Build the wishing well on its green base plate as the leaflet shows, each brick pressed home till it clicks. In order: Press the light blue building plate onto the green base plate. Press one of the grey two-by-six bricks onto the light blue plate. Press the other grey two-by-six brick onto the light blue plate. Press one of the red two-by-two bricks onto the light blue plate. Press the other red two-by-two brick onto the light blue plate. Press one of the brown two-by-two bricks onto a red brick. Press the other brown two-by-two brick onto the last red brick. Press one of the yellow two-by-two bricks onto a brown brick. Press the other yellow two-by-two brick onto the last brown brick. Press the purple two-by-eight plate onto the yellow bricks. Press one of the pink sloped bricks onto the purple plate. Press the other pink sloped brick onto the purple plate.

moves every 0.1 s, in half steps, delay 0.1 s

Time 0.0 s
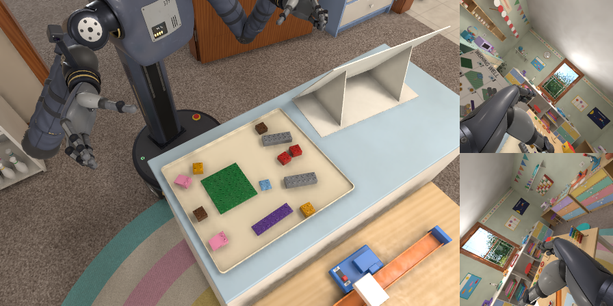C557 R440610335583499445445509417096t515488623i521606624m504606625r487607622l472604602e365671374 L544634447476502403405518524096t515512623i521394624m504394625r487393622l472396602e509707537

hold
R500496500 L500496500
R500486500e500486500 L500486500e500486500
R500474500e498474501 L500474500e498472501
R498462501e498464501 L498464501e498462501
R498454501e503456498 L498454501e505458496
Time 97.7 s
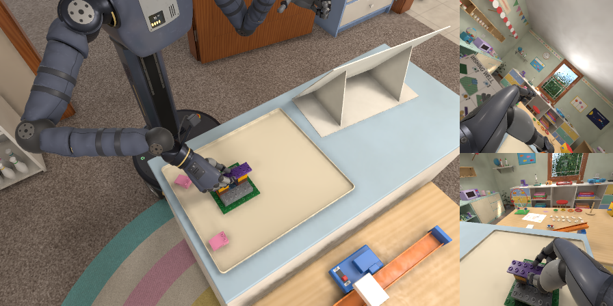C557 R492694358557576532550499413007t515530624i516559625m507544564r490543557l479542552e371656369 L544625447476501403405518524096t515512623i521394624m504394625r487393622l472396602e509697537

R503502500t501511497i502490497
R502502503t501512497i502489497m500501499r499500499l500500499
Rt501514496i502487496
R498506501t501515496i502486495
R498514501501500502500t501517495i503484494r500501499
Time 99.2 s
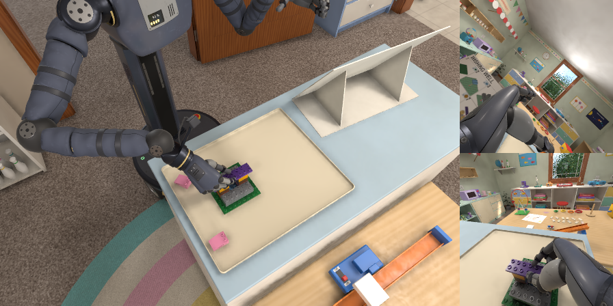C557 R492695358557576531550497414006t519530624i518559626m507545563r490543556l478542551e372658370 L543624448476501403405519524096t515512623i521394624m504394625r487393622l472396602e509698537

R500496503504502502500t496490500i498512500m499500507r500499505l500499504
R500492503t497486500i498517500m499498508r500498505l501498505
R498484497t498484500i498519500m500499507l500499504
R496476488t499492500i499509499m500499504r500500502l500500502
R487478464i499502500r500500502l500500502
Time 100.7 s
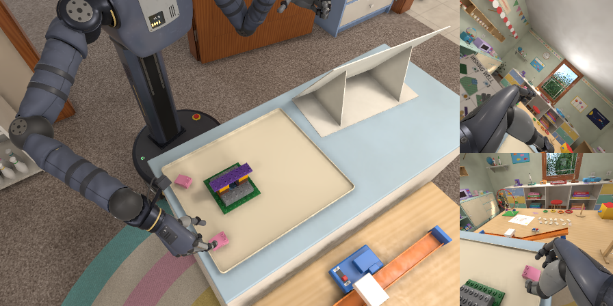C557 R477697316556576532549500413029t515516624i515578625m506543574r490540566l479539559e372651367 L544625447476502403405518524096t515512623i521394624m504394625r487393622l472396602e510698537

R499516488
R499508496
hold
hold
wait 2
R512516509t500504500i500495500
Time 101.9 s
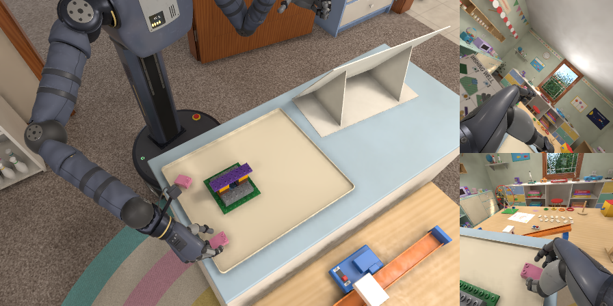C557 R482707316556576532550500413021t515521624i515571626m506543574r490540566l479539559e378657368 L544625447476502403405518524096t515512623i521394624m504394625r487393622l472396602e510698537

Rt500503501i500494500
Rt500504500i500494500
Rt500506500i501494500
Rt500506500i501494500
Rt500502499i500496499
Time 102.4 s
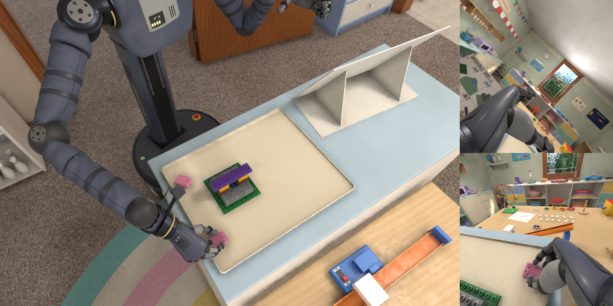C557 R483708317556576532549500413012t515526625i515563626m506543574r490540566l479539559e379658368 L544625447476502403405518524096t515512623i521394624m504394625r487393622l472396602e510698537

Rt500508498i501491498m500500499r500500499l500500499
R501502502t500509498i501491498m500500497r500500497l500500497
hold
Ri501492497m500500497r500500497
Rt500510497i501490496m500500497r500500497l501501498
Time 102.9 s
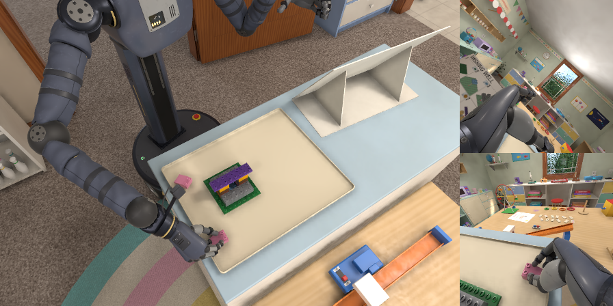C557 R483708317556576532549500413006t515529624i516558626m506543571r490540563l479539557e379658368 L544625447476501403405518524096t515512623i521394624m504394625r487393622l472396602e510698537

Rt501512497i502489496m500500497l501501498
Rt501513496i502487495m500500497r500500497l501501498
R500500500t501516495i503485494m500500497l500500498
R501490502i503484494m500500497r500501497l500500498
R501476504m500500497l500500498
R501456514m500500497r500501498l500501498e482472493
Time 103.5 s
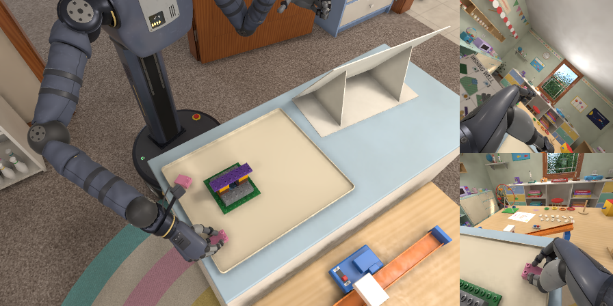C557 R483707317556576532549500413006t515529624i517558626m506544566r490540559l479540553e379657368 L544625447476502403405518524096t515512623i521394624m504394625r487393622l472396602e510698537

R502440529
R505432549502498499500t502516495m500501498r499501499
R508436572503498498500
R510446585503498498500
R510458591r500502499
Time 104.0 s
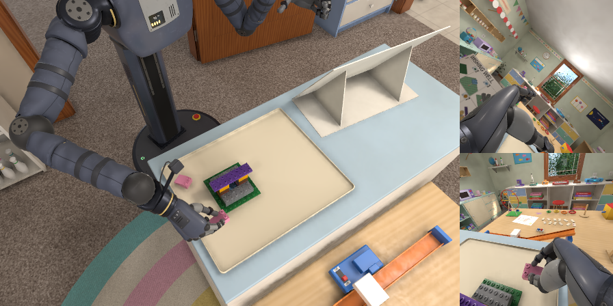C557 R484692328556576533550500413006t514530624i518558626m506545563r490542557l478541551e371650367 L544625447476501403405518524096t515512623i521394624m504394625r487393622l472396602e509697537

R510472588502498499500
R510484581502496496500
R509498567
R505508549
R505512529
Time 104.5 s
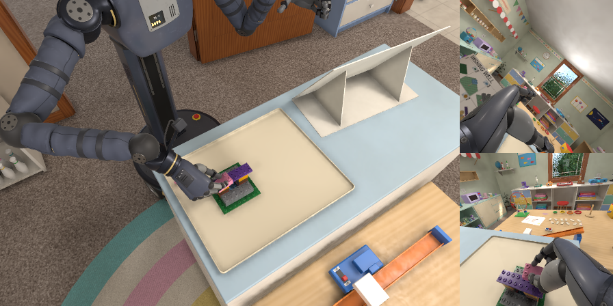C557 R487685351557574534551500414006t513530624i518558626m506545562r490543556l478541551e366649368 L544625447476501403405518524096t515512623i521394624m504394625r487393622l472396602e509697537

R503514513
hold
hold
hold
hold
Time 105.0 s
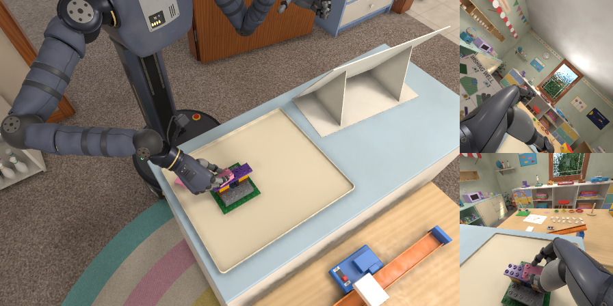C557 R487688355557574535552500414006t513530624i518558626m506545562r490543556l478541551e366651369 L544625447476502403405518524096t515512623i521394624m504394625r487393622l472396602e509697537

hold
R498506501504510502500
R498512501507518502500
R498510504506514501500
R497504502
R497502500
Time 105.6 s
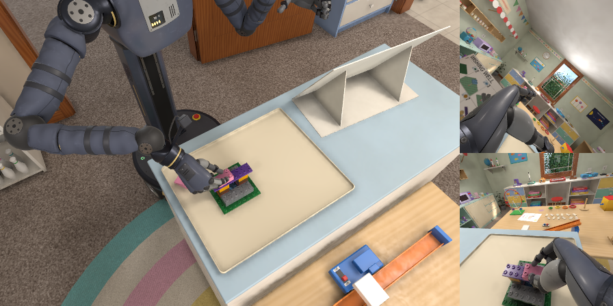C557 R487689355560573532544504410006t513530624i518558626m506545562r490543556l478541551e367652369 L544625447476502403405518524096t515512623i521394624m504394625r487393622l472396602e509697537

R499502496
hold
R503500498
R503500500
R502500503
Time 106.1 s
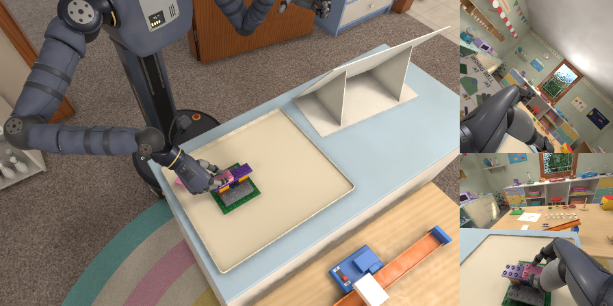C557 R487690355560573532544504410006t514530624i518558626m506545562r490543556l478541551e367652369 L544625447476502403405518524096t515512623i521394624m504394625r487393622l472396602e509697537

R500502503
R498504501
R498512501498500501500
R500520500
R500526500500500503500
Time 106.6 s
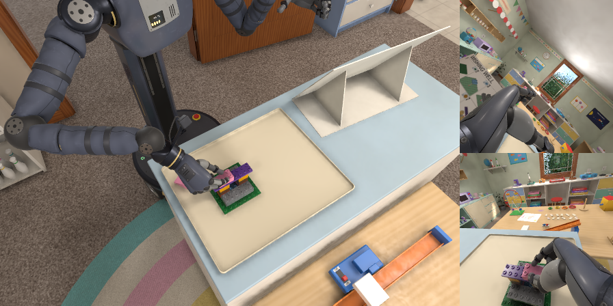C557 R487690355560573532544503410006t515530624i518558626m506545562r490543556l478541551e367653369 L544625447476501403405518524096t515512623i521394624m504394625r487393622l472396602e509697537

R500532500
R498538501499500506500e503506500
R501542502
hold
hold
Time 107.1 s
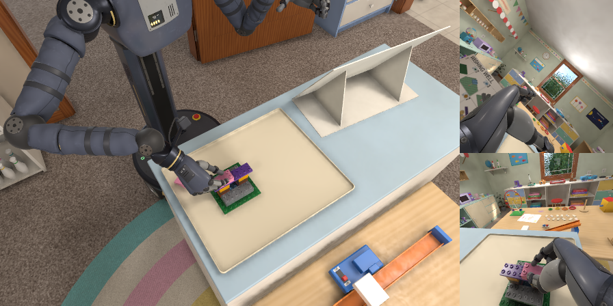C557 R487691355560574531544502410006t517530624i519558626m506545562r490543556l478541551e367653369 L543624448476501403405518524096t515512623i521394624m504394625r487393622l472396602e509698537

hold
R500520503504502505500t499513496i500486494m500500501r500499501
R498500504504502502500t499503499i499498498m500499505r500499502l500499501
R500496503t498490500i497513499m500499509r500499505l501498506
R498494501t499486501i498518500m500501508r500498506l501498507
R497486502500498500500t499484500i497518500m500500503r500499504
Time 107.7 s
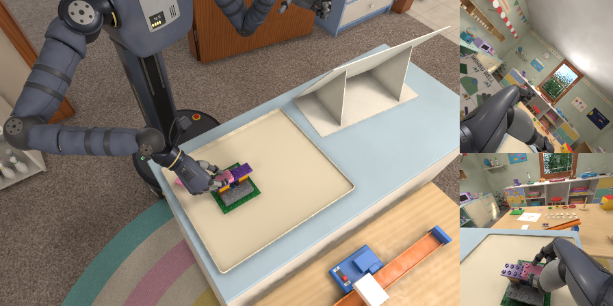C557 R487691355560573532543504410007t516530624i517561625m506544567r490542558l478540553e366653369 L544625447476502403405518524096t515512623i521394624m504394625r487393622l472396602e510698537

R498482501498494501500t500492500i499508500m500500504r500500502l500500504
R497486500497484500500t500498500r500500502l500500502
R494488499496474498500r500500502
R489488499494468499500r500500502
R484488499493466501500r500500502
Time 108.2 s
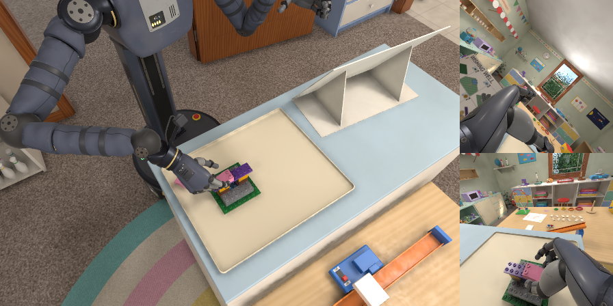C557 R486687355556574537554502416030t515516624i515577625m506544574r490541564l479539560e365649369 L544625447476502403405518524096t515512623i521394624m504394625r487393622l472396602e510698537

R484490502493464501500r500499501
R484492502494462499500r500499501
R484494502494462499500
R485494504493462498500
R484496505493462498500
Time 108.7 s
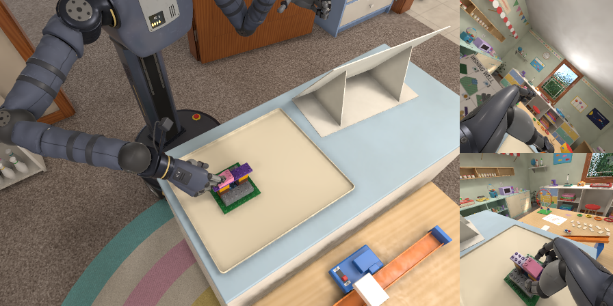C557 R481685356541577550579498439029t515516624i515577625m506544574r490540566l479539560e364646368 L544625447476502403405518524096t515512623i521394624m504394625r487393622l472396602e510698537

R484498505494462499500
R484500505493462501500
R485502504492462499500
R485502504494462499500
R484504505494462499500
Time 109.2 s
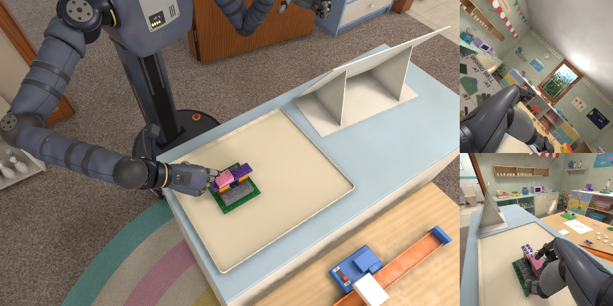C557 R476684357524580556594494467029t515516624i515577625m506544574r490540566l479539560e368649367 L544625447476502403405518524096t515512623i521394624m504394625r487393622l472396602e510698537

R484504505493464501500e525500493
R484504505493464501500
R486504505494462499500
R486508505494462499500
R486508505493464501500
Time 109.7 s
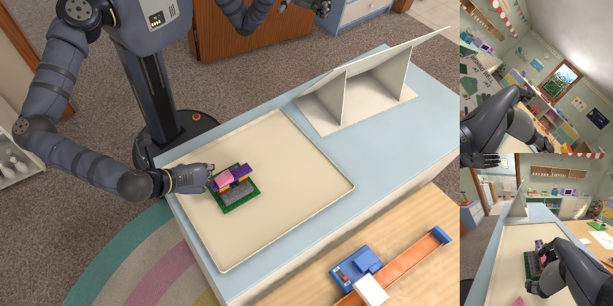C557 R470686359503583556599492507029t515516624i515577625m506544574r490540566l479539560e376650366 L544625447476502403405518524096t515512623i521394624m504394625r487393622l472396602e510698537

R486508505493464501500
R486510505493462501500
R486512505493462501500
R488512507494464499500
R488512507494464499500
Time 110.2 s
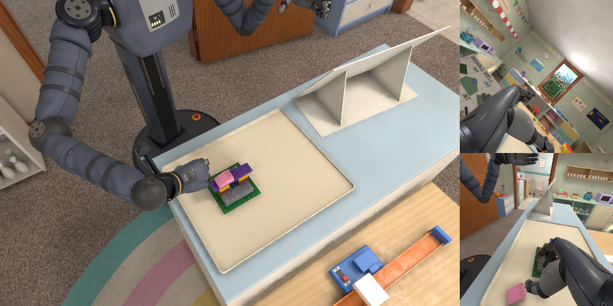C557 R466689360484587548591493542029t515516624i515577625m506544574r490540566l479539560e385651365 L544625447476502403405518524096t515512623i521394624m504394625r487393622l472396602e510698537

R489514506493462501500
R492514506492462499500
R492514506493464501500e529494498
R492516506494464499500e529494498
R494516505494466499500
